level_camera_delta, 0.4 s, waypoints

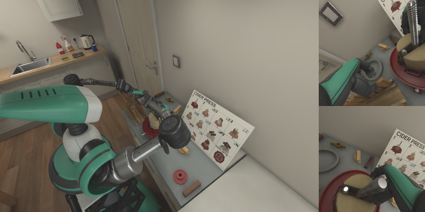R -60 684 714, -16 98 15, 92 9 38, 34, tips 15 22 124, 23 73 125, 6 68 124, -10 43 56, -22 41 51. L -211 667 857, 0 100 2, -86 1 -52, 24, tips 15 -27 124, 24 -66 126, 6 -66 126, -10 -40 66, -21 -39 60. Base. Camera 831, -7 64 76, 99 11 0

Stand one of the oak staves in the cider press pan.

R498509499500500500485t502527492i499483496m500489496r501499500l500500500 L500500500500501500501t500500500i500500499m500500499r500500500l500500500 B501500500
